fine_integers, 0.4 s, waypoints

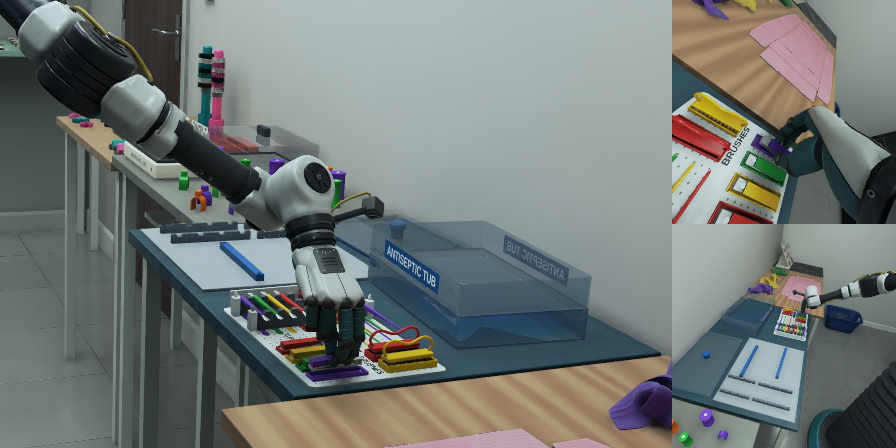R 92 -798 29, 0 0 -100, -56 -83 0, 9, tips 15 35 124, 24 60 125, 6 59 125, -10 43 56, -22 42 51. Base. Camera -1105 -1444 542, 85 47 -24, 50 -87 6
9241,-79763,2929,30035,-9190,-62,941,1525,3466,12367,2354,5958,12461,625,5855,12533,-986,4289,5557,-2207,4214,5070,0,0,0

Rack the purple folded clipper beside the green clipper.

9389,-79922,2528,30238,-8545,-133,0,1621,4677,11960,2272,5443,12281,606,5110,12206,-995,4309,5531,-2158,4169,5102,0,28,1
